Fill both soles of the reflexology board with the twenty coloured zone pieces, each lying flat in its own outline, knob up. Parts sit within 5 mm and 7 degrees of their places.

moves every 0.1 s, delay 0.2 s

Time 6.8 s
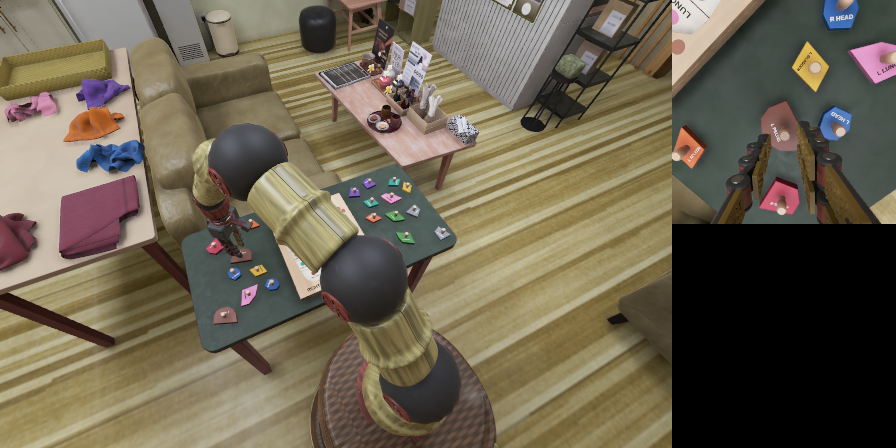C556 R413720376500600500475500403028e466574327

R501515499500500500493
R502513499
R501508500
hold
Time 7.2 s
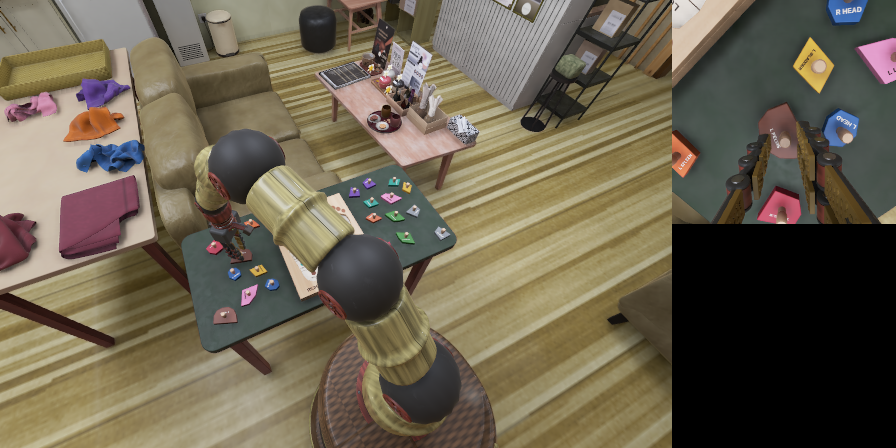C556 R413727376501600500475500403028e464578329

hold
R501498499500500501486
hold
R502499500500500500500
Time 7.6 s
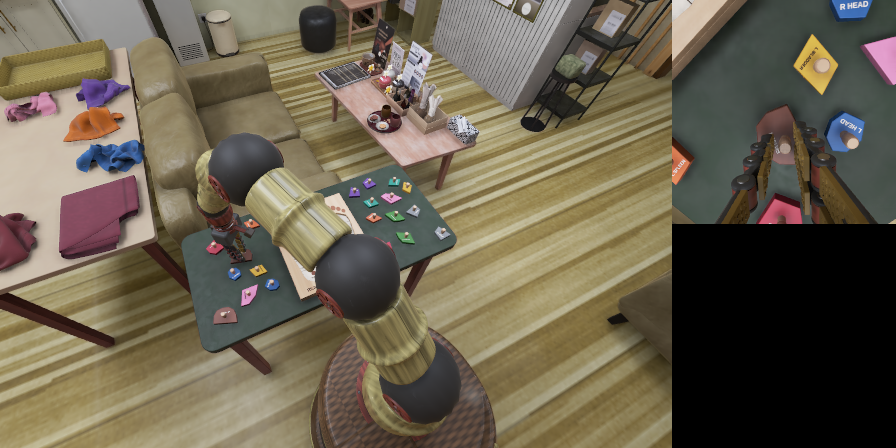C556 R413729376501600500475500403021e464579329

hold
hold
hold
hold
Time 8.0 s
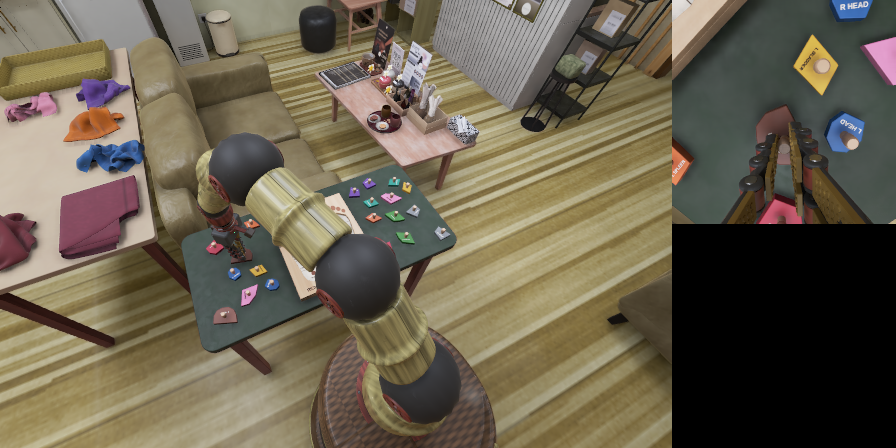C556 R413729376501600500475500403011e464579329

hold
R501499499500500500490
hold
hold
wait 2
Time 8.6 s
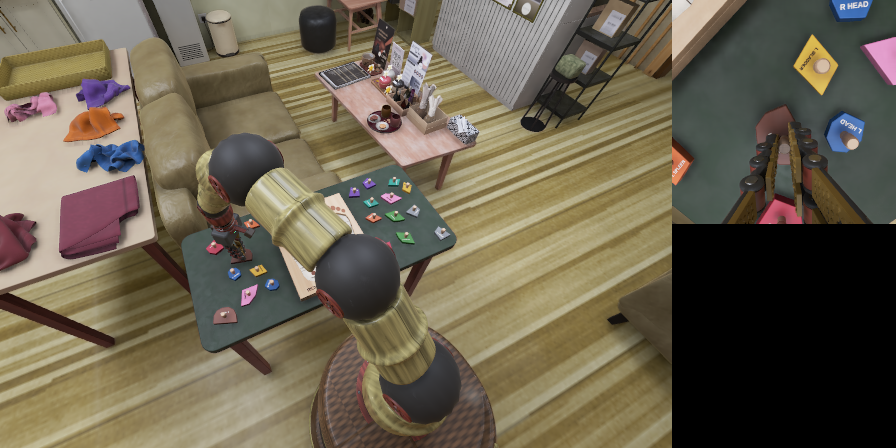C556 R413729376501600500475500403010e464579329

hold
hold
R507492499500505500500
R516485499500512500500
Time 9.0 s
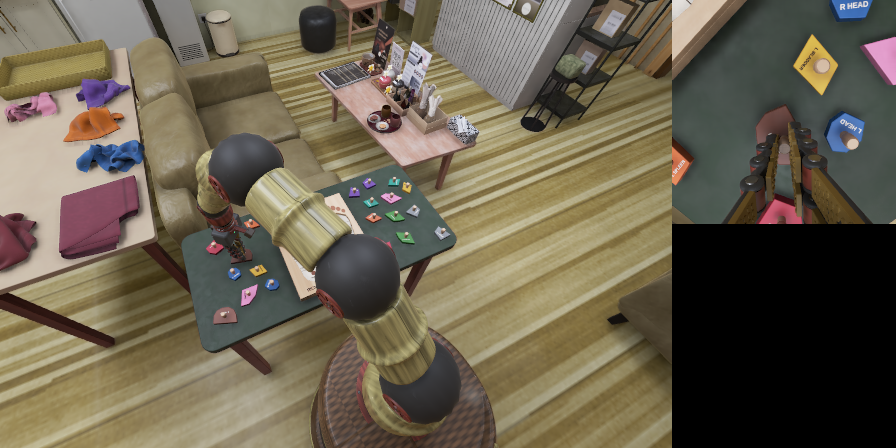C556 R413729376501600500475500403010e464579329

R529475500500522501500
R542471499500532500500
R551473499500540500500
R555482498499543500500
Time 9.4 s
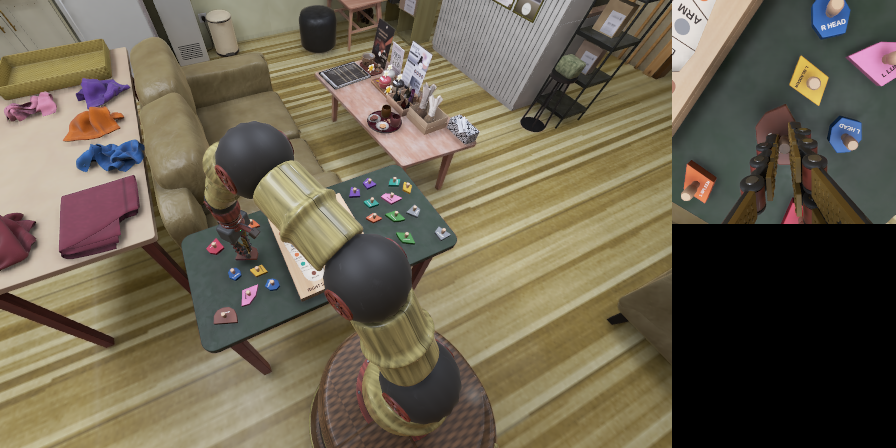C556 R424721376500600500448500415010e472570327

R556490498499545499500
R556496499499545499500
R556499499500545499500
R557499499500545499500
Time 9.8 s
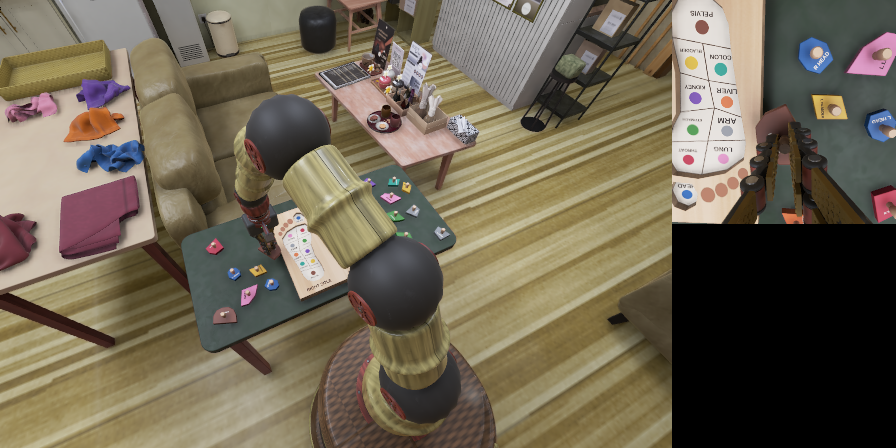C556 R446716376500600500407499463010e484561327

R557498498500546499500
R557498498500546499500
R557499498500545499500
R557498499500545499500
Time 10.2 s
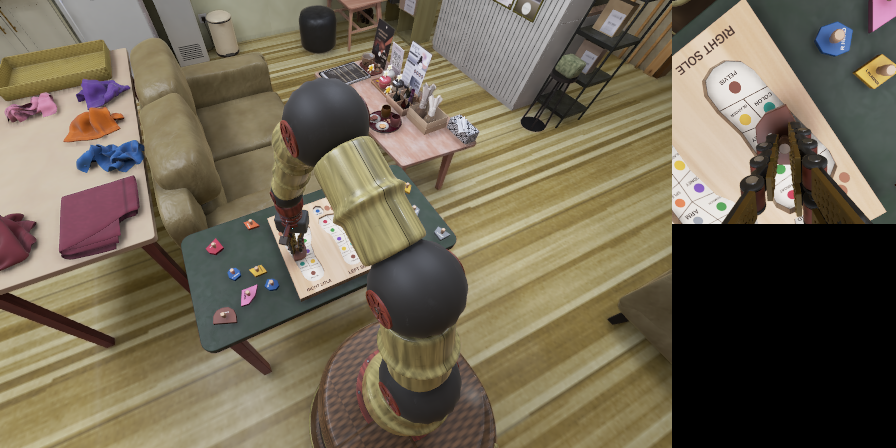C556 R469716375500600500404500528010e496556328

R556498499500545499500
R556499499500545499500
R555500499500544499500
R551501499500541499500
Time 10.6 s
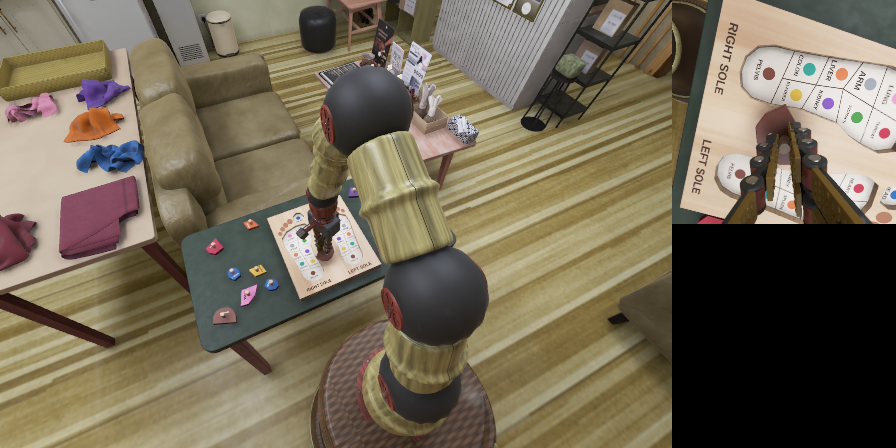C556 R492716375500600500441500581010e509554329

R541504498500532499500
R528506499500523499500
R514505499500512499500
R505503500500504499500
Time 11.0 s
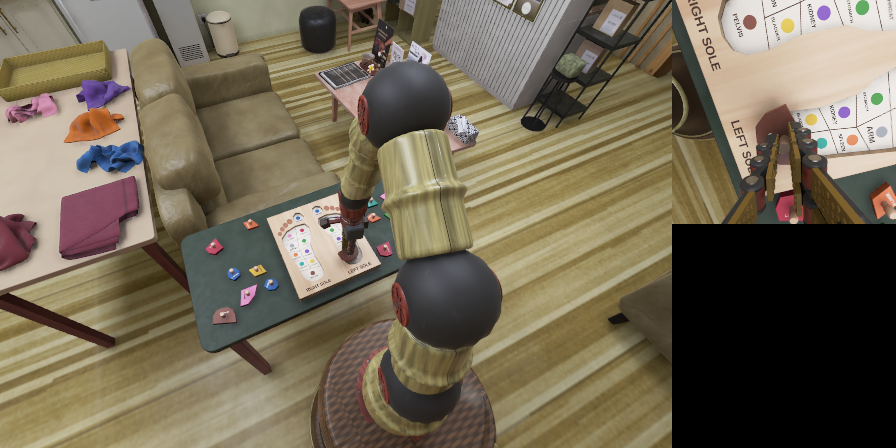C556 R509718375499600499485501599010e518554331

hold
R500500499
hold
hold
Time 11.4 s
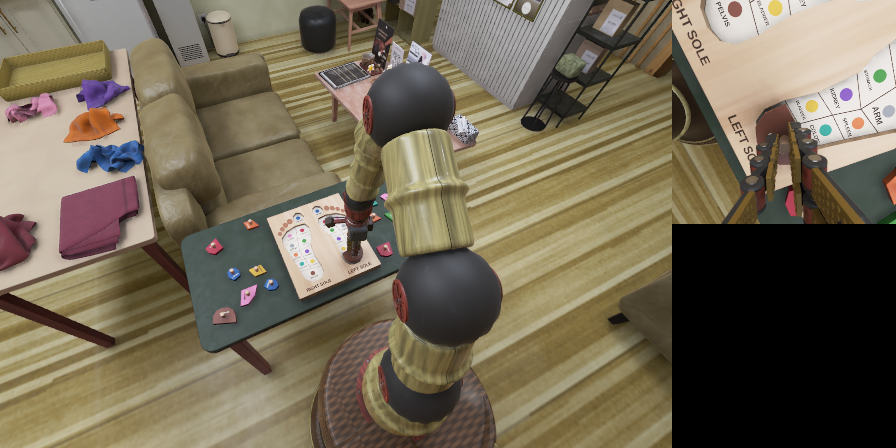C556 R511719375500600499489501599010e518555332

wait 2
R499498499
hold
R499499499
hold
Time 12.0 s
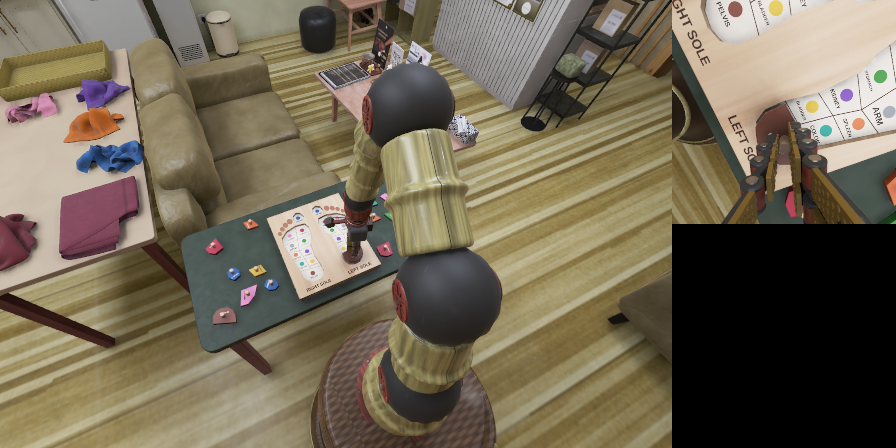C556 R510719375500600499489501599010e518555332

hold
R500498499
R500499499
R500501498500501500500
R500503498
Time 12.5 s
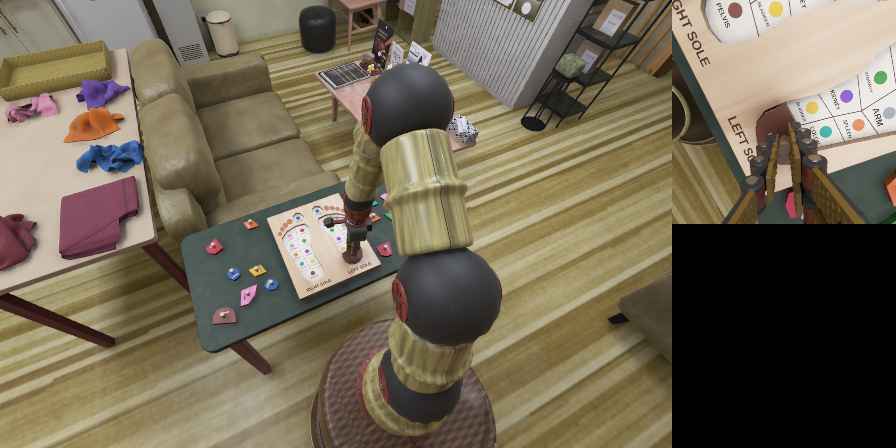C556 R510719375500600499489501599010e518555332

R500503499
R500503499
R501504499
R501504499
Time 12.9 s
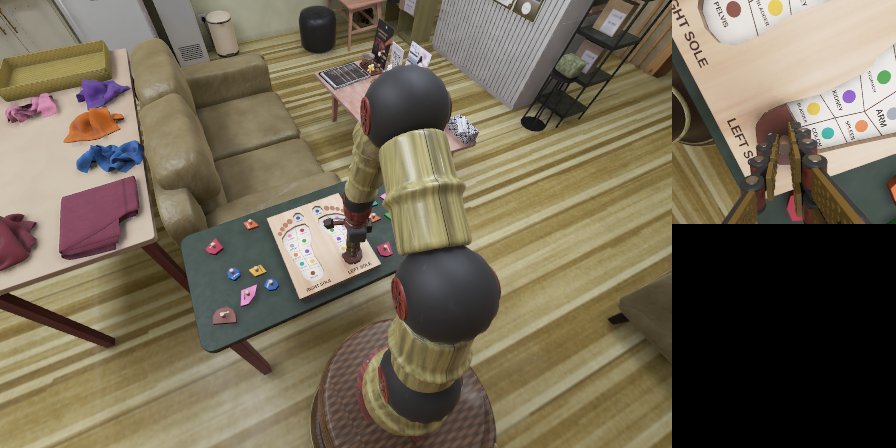C556 R510721375500600499490501599010e518556333

R500504499
R500502499
hold
R501499498501500500511
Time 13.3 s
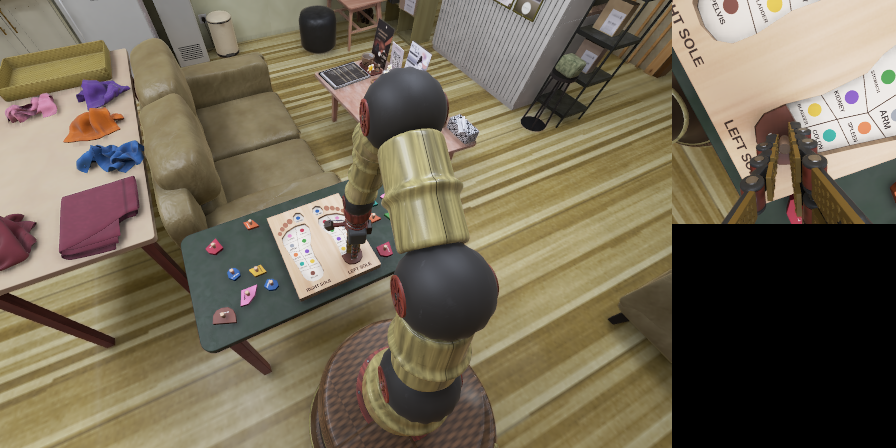C556 R510723375500600499490501599010e518557334

hold
R500499499
hold
hold
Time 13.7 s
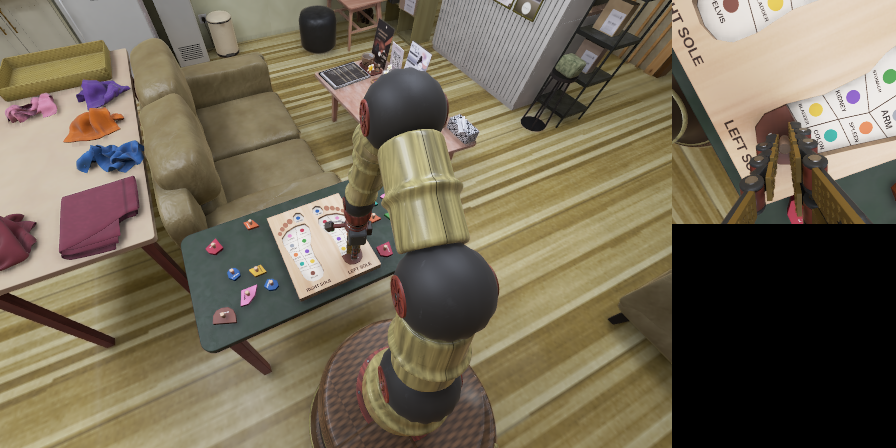C556 R510724374500600500490500599015e518558334

hold
hold
hold
R500492499
R500485499
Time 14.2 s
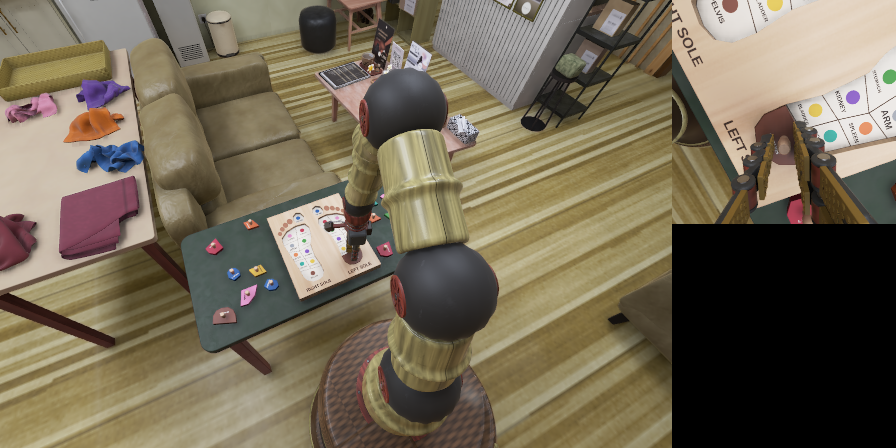C556 R510724374500600500490500599021e517558334

R499479499
R496479496499500500507
R487485492
R476492488
